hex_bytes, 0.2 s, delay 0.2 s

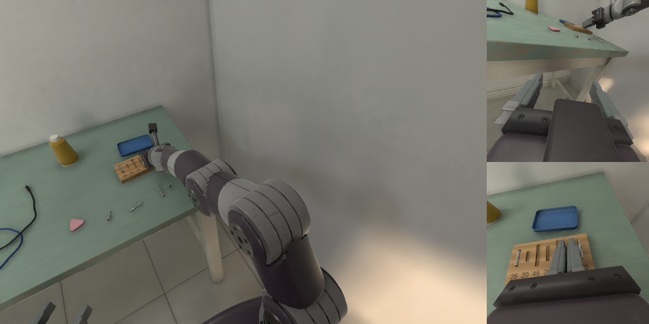R -319 641 651, -49 55 67, 81 0 59, 7. L -433 720 177, 11 13 98, 99 -12 -10, 94. Camera 1477, 0 73 69, 100 0 0

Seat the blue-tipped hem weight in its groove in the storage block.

80B7F17E382F7FE7DFCA0800800800800800800000
